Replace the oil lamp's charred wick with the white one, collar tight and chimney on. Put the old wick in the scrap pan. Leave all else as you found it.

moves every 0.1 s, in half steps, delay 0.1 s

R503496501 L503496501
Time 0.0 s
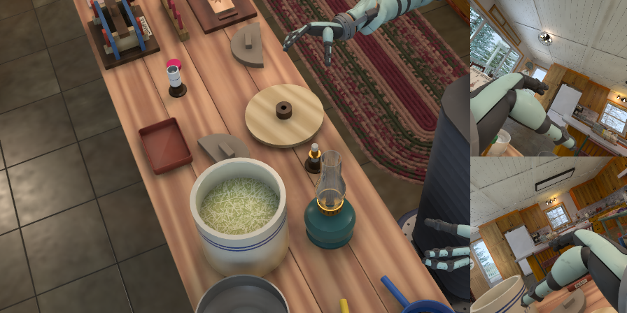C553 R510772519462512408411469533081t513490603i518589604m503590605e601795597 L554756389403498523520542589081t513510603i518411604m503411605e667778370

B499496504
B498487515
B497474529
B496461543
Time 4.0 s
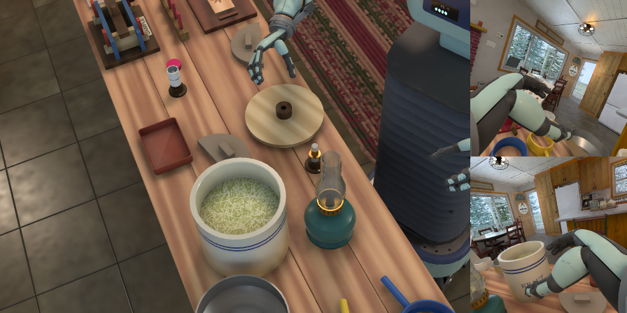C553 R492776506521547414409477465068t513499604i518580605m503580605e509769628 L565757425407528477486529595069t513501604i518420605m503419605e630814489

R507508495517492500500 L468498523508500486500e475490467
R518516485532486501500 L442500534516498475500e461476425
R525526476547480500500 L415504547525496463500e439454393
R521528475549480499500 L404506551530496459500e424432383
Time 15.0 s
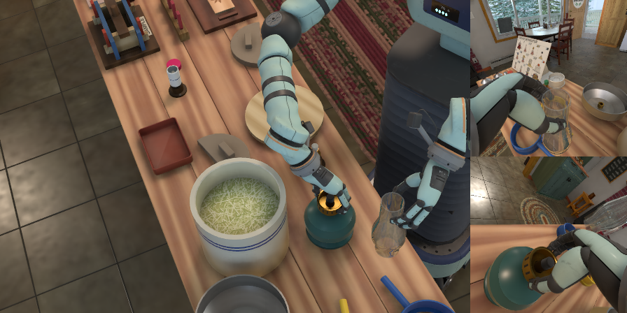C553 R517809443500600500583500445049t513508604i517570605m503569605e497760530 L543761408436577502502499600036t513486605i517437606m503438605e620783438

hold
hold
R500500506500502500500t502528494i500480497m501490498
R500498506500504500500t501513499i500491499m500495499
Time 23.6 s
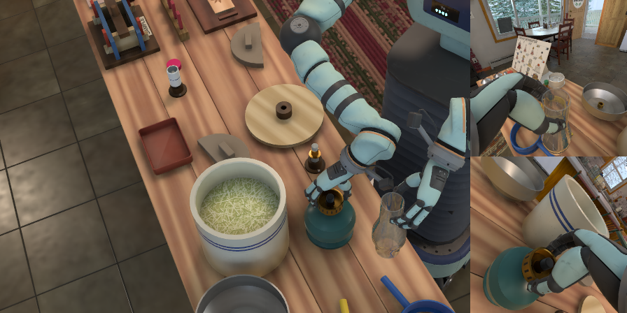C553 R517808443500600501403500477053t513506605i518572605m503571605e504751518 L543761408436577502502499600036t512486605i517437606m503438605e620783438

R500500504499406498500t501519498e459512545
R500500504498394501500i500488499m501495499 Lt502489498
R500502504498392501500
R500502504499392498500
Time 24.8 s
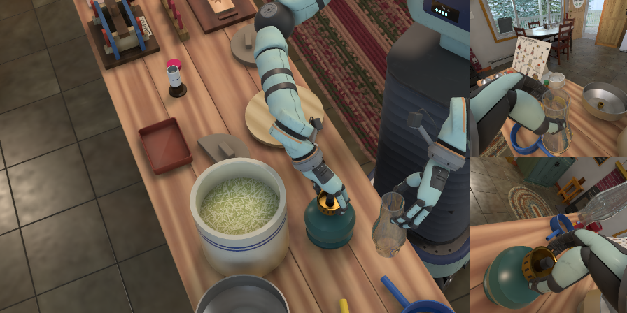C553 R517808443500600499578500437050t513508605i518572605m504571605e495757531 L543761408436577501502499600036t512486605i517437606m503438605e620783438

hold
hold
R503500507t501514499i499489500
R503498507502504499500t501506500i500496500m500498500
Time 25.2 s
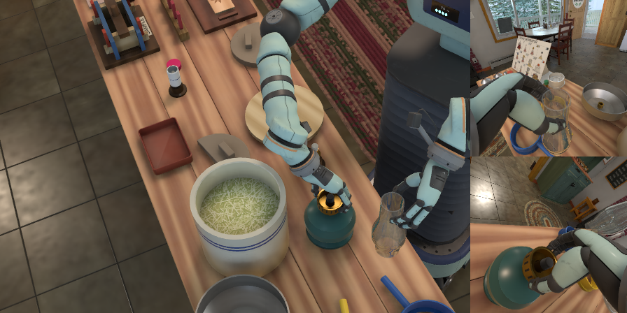C553 R517808443500600500584500445050t513508605i518572605m504571605e496757530 L543761408436577502502499600036t512486605i517437606m503438605e620783438

R503496507t501500500i500501500m500501500
R503496507500504500500t501499500m500501500
R502496506500522500500t501498500i500502500m500502500
R502496506500544500500t501498500i500502500m500502500
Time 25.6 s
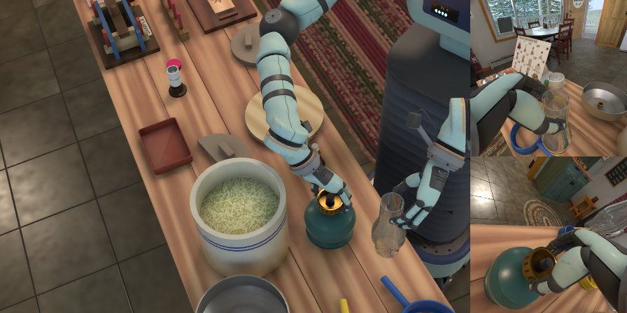C553 R517808443500600500581500441054t512506605i518573605m504572605e495757531 L543761408436577502502499600036t512486605i517437606m503438605e620783438

R500498506500572500500t501495500i500504500m500504500
R500500504500596500500t500494500i500505500m500505500
R502498506500604500500t500495500
R502498506498604501500i499502500
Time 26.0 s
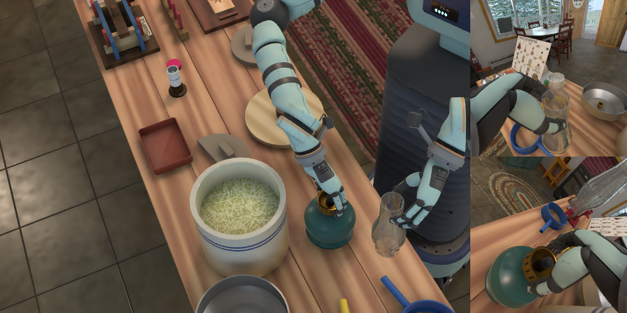C553 R517808444499600502534502406064t513501605i518578605m504577605e489750538 L543761408436577502502499600036t512486605i517437606m503438605e620783438

R501498504498604501500
R501498502498608501500e535500444
R501498502498610501500t500501500
R501498502498610501500
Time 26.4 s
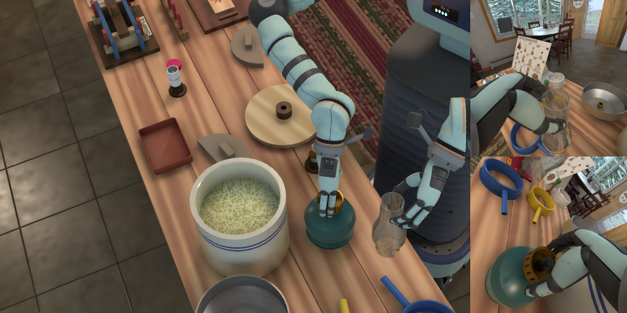C553 R517808444501600501456501410066t513499605i518579605m504578605e493748531 L543761408436577502502499600036t512486605i517437606m503438605e620783438

R500498504501610502500e570500414
R500498506501606502500
R502496506501586502500 Lt503488498i500508498m500503500
R503496507503560501500
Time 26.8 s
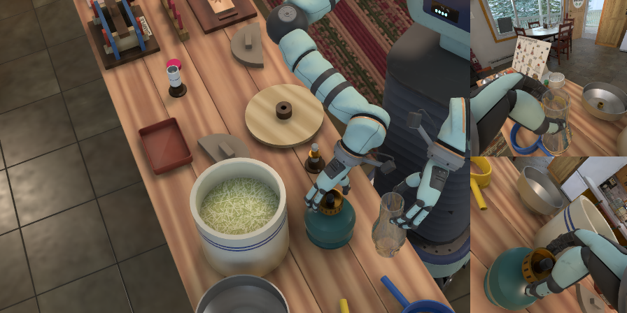C553 R517808443501600499405500468066t513500605i517579605m504578605e504746517 L543761408436577502502499600036t512486605i517437606m503438605e620783438

R503498507503532501500
R500498506500512500500
R500498506500502500500
hold
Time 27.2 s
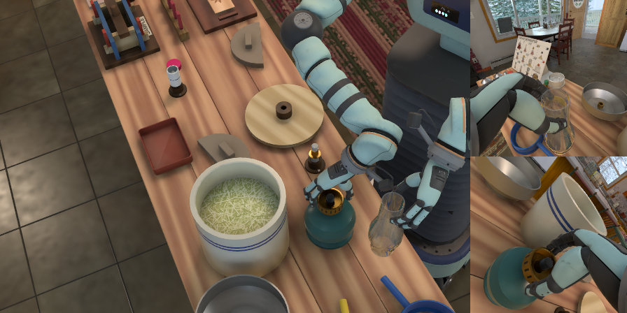C553 R517807443500600500401500489066t513500605i517579605m504578605e507746514 L543761408436577502502499600036t514486605i518437605m503438606e620783438

Rt499502500i500497500m500498500 Lt500488498
R502498506500498500500t499505500i500495500m500495500
R501498504500496500500i500495500m500495500
Rt500504500i500495500m500495500
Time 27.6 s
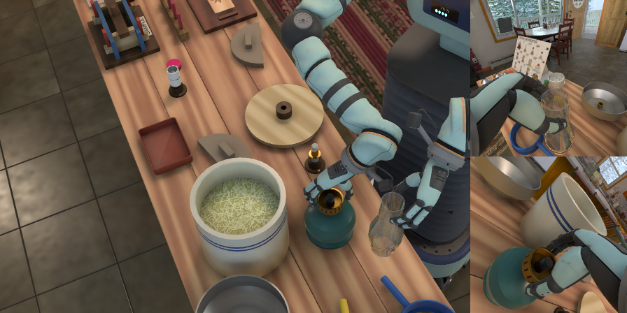C553 R517807443500600500401500488060t512503605i517575605m504575605e507746514 L543761408436577502502499600036t513486605i518437605m503438606e620783438

Rt500504500i500495500m500495500
R500498506t500504500i500495500m500495500
R500498506500498500500t500504500i501500500m499500500
R502498506500480500500t500505500i500497500m500499500
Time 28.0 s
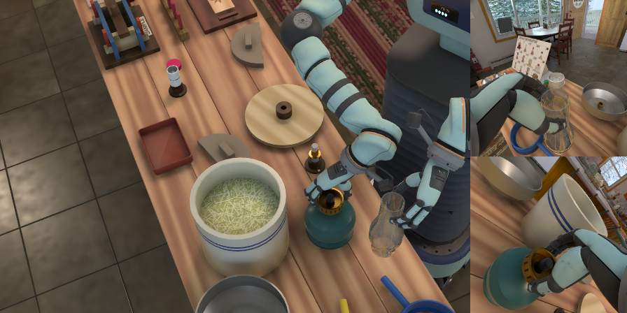C553 R517808443500600501401500487053t513506605i518572605m504571605e507746515 L543761408436577502502499600036t513486605i518437605m503438606e620783438

R502498506498458501500t501511500i500493500m500497500
R500500504499432498500t501516498i500488499m501494499
R500500504499406498500e461518544
R500502504499394498500t501517498i500487499m500493499
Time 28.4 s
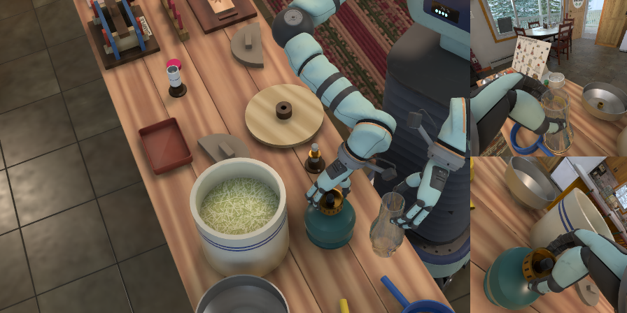C553 R517808443500600501414501449051t513508605i518571605m503571605e498748524 L543761408436577502502499600036t513486605i518437605m503438606e620783438

R502502506500392500500
R502502506500392500500
R500504506499392498500
R500504506501396497500
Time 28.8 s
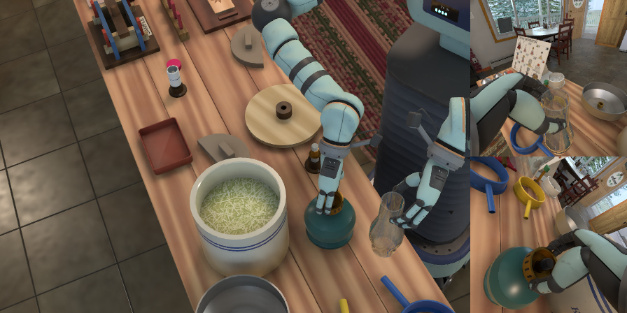C553 R517808443499600501479501402050t513508604i518571605m503571605e490749536 L543761408436577502502499600036t513486605i518437605m503438606e620783438

R500504506501400497500
R500504504499400498500
R500502504499396498500
R502502506500410496500
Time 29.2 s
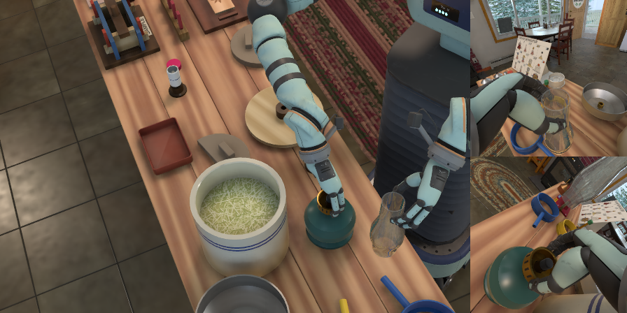C553 R517808443498600500554501416050t514508604i518571605m503570605e492753535 L543761408436577501502499600036t513486605i518437605m503438606e620783438

R503502507500434496500
R503498507499462498500
R503492507500484500500t499517498i499488499m501494499
R503490507
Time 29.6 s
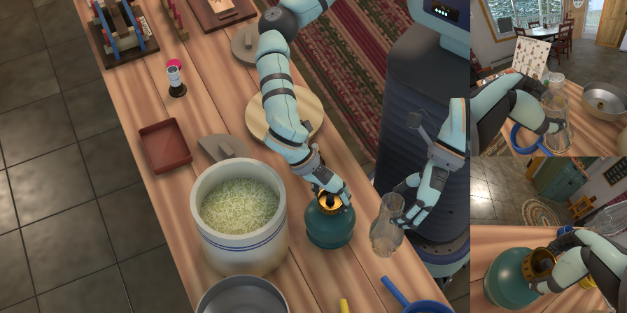C553 R517807443500600499584500445050t514508604i518571605m503570605e496756530 L543761408436577502502499600036t513486605i518437605m503438606e620783438

hold
hold
R502494506500504500500t500511500i500492500m500496500
R502496506500506500500t500503500i500498500m500499500
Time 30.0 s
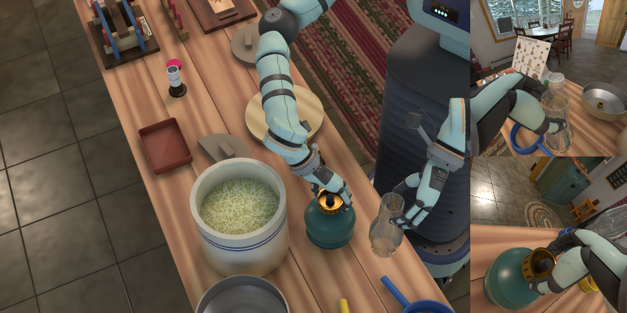C553 R517807443500600500584500446051t513508604i518571605m503570605e495756530 L543761408436577502502499600036t513486605i518437605m503438606e620783438

Rt500499500i500501500m500501500
R500498506500504500500i500502500m500502500 Li499508499m501504499
R502500506500520500500t501499500i500502500m500502500
R502500506500544500500t501498500i500503500m500503500
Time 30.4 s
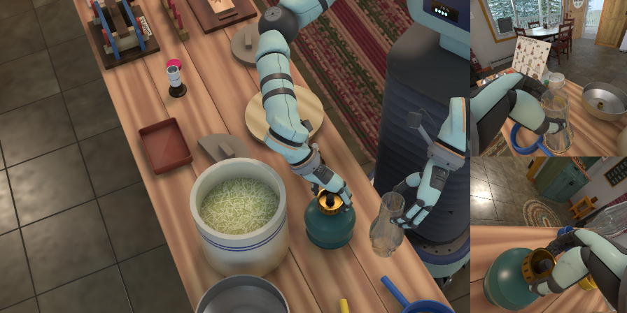C553 R517807443500600500581500441054t512505604i518573605m503572605e494755531 L543761408436577502502499600036t513486605i517436605m504438606e620783438

R500498504501574502500t501494500i500506500m500506500e485474510
R498498505501596502500
R500498506498600501500t500496500
R504498505497598499500t500499500e510488481
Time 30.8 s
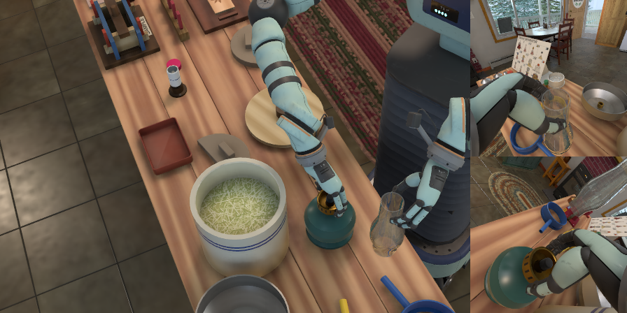C553 R517807444499600501534502406065t513500605i518578605m503578605e489746537 L543761408436577502502499600036t513486605i517436605m504438606e620783438

R503500503499602498500
R499500503500608500500
R499498503499610503500
R500498504499610503500
